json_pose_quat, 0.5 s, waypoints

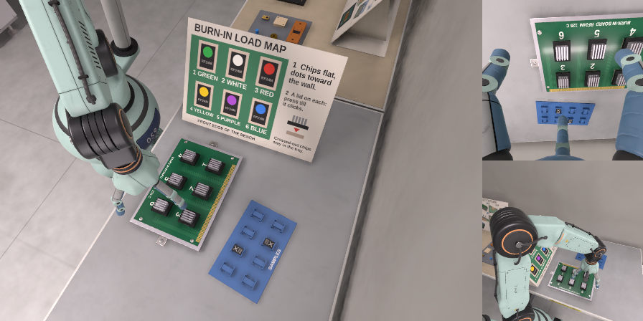R 250 -261 149, 1 2 -100, 60 80 2, 142, tips 0 -80 147, 69 40 147, -69 40 147. Camera 548 -448 790, -18 44 -88, 95 31 -4
{"arm": {"position": [0.250, -0.261, 0.149], "rotation": [0.000, 0.319, 0.948, 0.010], "gripper": 0.142, "thumb": [0.000, -0.080, 0.147], "index": [0.069, 0.040, 0.147], "middle": [-0.069, 0.040, 0.147]}}

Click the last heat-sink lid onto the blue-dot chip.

{"arm": {"position": [0.251, -0.262, 0.190], "rotation": [-0.002, 0.319, 0.948, -0.002], "thumb": [0.000, -0.082, 0.146], "index": [0.071, 0.041, 0.146], "middle": [-0.071, 0.041, 0.147]}}
